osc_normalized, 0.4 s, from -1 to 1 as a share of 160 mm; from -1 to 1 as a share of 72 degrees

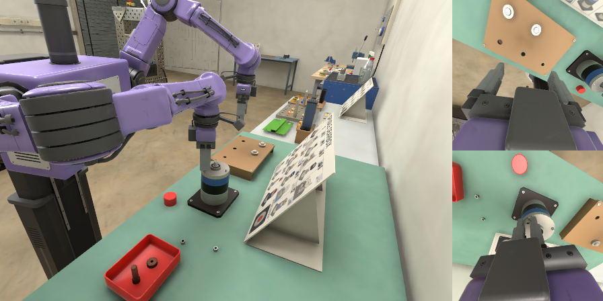R 426 3 141, 0 0 -100, -25 97 0, 15. L 491 310 197, 0 0 -100, 0 -100 0, 94. Base. Camera 562 -557 488, -12 88 -46, 98 17 7

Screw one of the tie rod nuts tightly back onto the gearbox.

[0.000, 0.000, 0.000, -0.002, -0.001, 0.654, 0.68, 0.000, 0.000, 0.000, 0.000, 0.000, 0.000, -1.00, 0.000, 0.000, 0.000]
